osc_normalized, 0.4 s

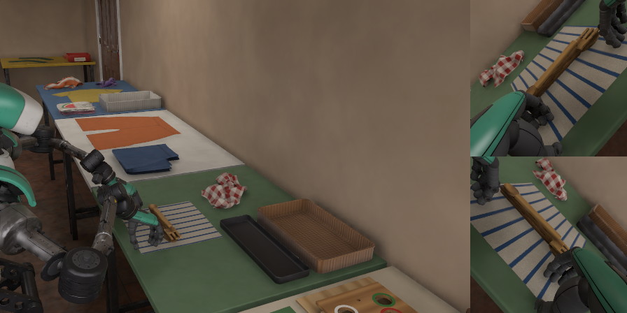R 477 -119 15, -1 0 -100, 97 23 -1, 35, tips 15 21 125, 21 72 125, 4 72 125, -12 73 122, -28 75 109. L 482 97 15, -2 1 -100, -96 26 2, 35, tips 15 -22 124, 21 -72 125, 4 -72 125, -12 -73 122, -27 -75 109. Base. Camera 104 -1391 768, 45 83 -33, 88 -47 3

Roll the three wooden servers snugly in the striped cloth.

[0.004, 0.004, -0.015, 0.000, 0.000, 0.000, 0.26, 0.000, 0.000, -0.007, 0.000, 0.000, 0.000, -0.006, 0.004, -0.003, 0.000, 0.000, 0.000, 0.000, 0.000, 0.000, -0.002, 0.000, -0.033, -0.006, 0.009, 0.000, 0.25, 0.000, 0.000, 0.000, 0.000, 0.000, 0.000, 0.000, 0.000, 0.000, 0.000, 0.000, 0.000, 0.000, 0.000, 0.000, 0.000, 0.000, 0.000]
